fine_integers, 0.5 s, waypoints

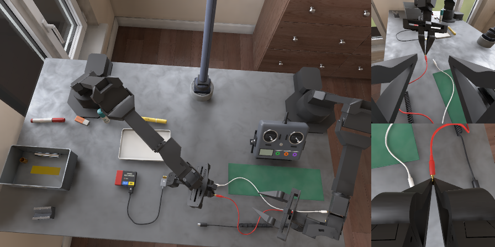R 446 50 62, 18 50 -85, 98 -18 10, 2. L 476 188 171, -36 -86 -37, -93 37 5, 48. Camera 579 -45 999, -39 -1 -92, -7 100 1
44645,4999,6163,-21066,-18148,-6961,225,47638,18778,17089,11660,-16538,7274,4800

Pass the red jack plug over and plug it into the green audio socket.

43191,8602,10108,-20772,-16342,-9160,0,46565,15817,14469,11544,-16523,7287,4801
